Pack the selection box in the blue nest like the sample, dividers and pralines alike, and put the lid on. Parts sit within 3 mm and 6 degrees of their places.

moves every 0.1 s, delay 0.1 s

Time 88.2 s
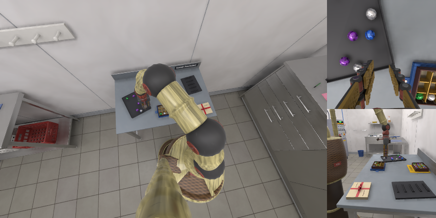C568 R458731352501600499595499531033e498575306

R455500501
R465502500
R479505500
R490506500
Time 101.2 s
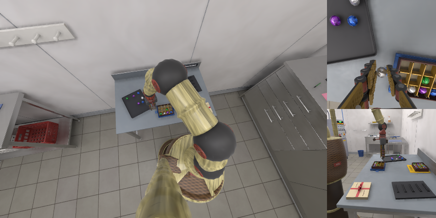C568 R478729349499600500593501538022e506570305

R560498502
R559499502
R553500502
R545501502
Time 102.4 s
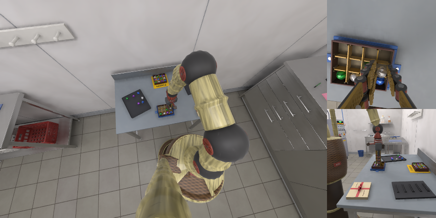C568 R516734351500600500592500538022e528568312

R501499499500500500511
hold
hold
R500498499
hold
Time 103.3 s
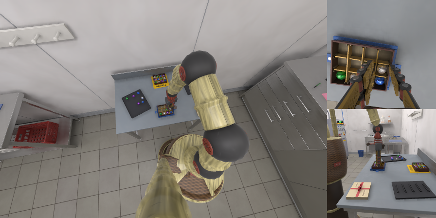C568 R515734351500600500592500538034e528568312

R475491511
R461494517
R451497521
R447498523
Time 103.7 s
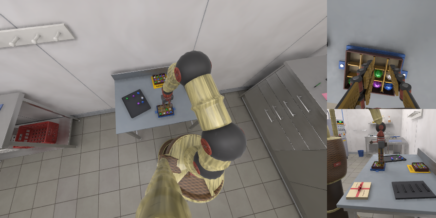C568 R505731356500600500593500538034e522569312

R446499523
R447498523
R447498522
R447498523
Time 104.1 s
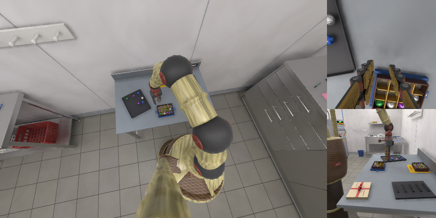C568 R483731366501600499592499538034e510575314

R446499523
R446498523
R446498523
R447498523
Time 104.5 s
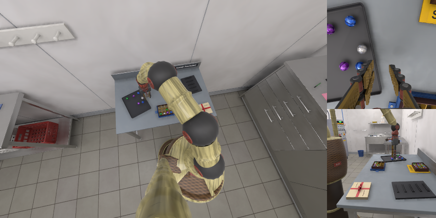C568 R459731376501600499592499538034e499585317

R448499522
R450499521
R457500518
R466501514
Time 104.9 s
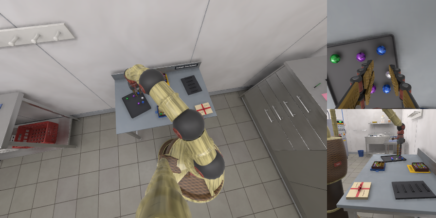C568 R437731386501600499592499538034e489598320

R480504509
R491506504
R498504500
hold
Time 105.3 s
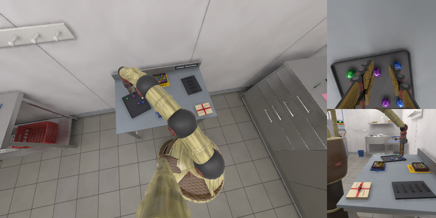C568 R427733391501600499593500538034e484608321

hold
hold
hold
hold
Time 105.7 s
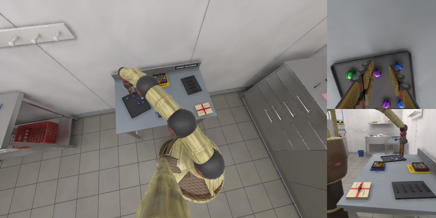C568 R427734391500600500593500538034e484609321

R500498493
R498497488
R497496487
R497496490
R499498494
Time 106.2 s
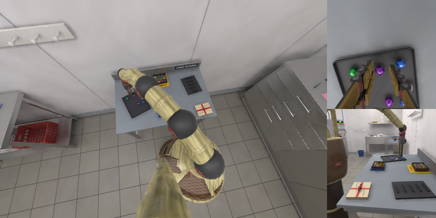C568 R425734388500600500593500538034e483606320

R501498497
hold
hold
hold
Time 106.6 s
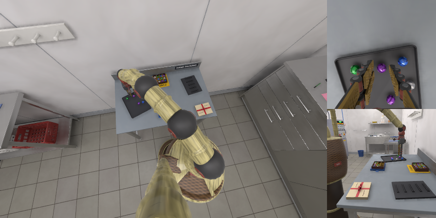C568 R425734386500600500593500538034e483606319

hold
hold
R501497498
hold
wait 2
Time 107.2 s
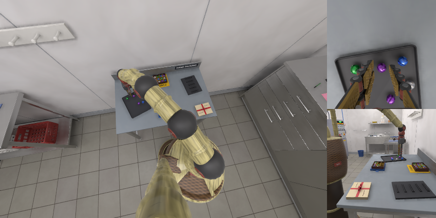C568 R425733386500600500593500538034e483606319

R501506498
R501513498
R501515498
R501511499
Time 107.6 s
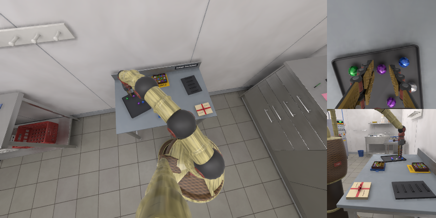C568 R425738386500600500593500538034e482608320

hold
R502500498
hold
hold
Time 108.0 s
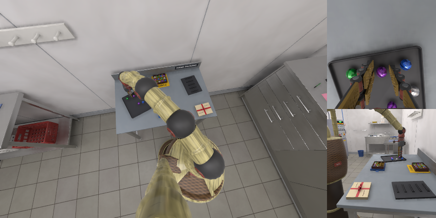C568 R425740386500600500593500538034e482610320

R501498499500500500486
hold
hold
hold
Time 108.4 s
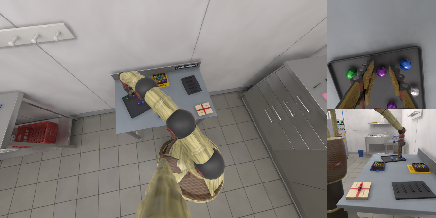C568 R425740386500600500593500538031e482611320

hold
hold
R501496498
R500490498
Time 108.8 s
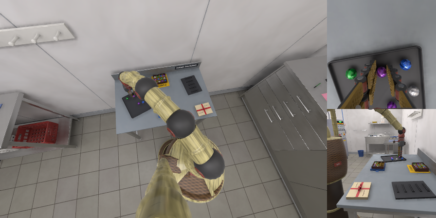C568 R425740386500600500593500538022e482611320

R502482498
R510474493
R521471487
R535479479
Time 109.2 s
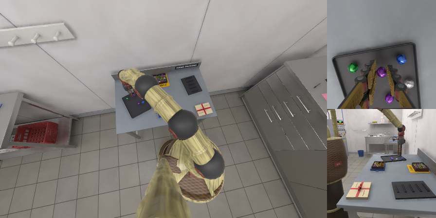C568 R428733384500600500592500538022e484604318

R546489473
R551497469
R550497469
R550498469
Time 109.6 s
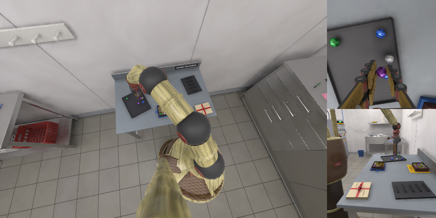C568 R446729374499600500592500538022e492588315

R549498470
R550498470
R550498469
R550498469
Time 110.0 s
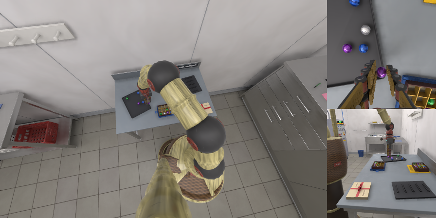C568 R467729361499600500592500538022e502576310

R548498470
R543499474
R536501478
R526505484
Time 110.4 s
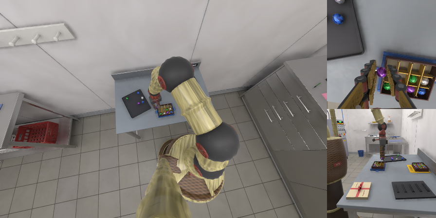C568 R486730350499600500593500538022e511569307

R517508489
R508508495
R503506497
hold
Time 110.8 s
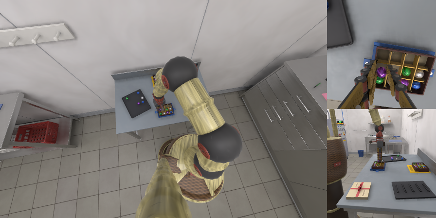C568 R492733346500600500592500538022e513569307

R500499499
hold
hold
R501499499
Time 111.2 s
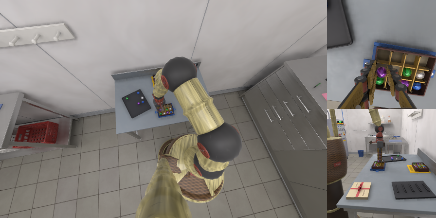C568 R492734346500600500592500538022e513570308

hold
R501500499
hold
hold
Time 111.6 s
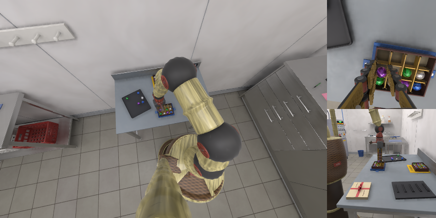C568 R492734346500600500592500538022e513570308

hold
R501498499500500500511
hold
hold
R500499499
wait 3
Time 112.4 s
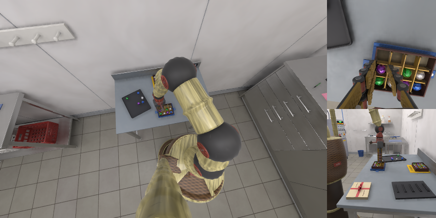C568 R492734347500600500593500538033e513570308

hold
R499496501
R495491504
R486489512501501500500
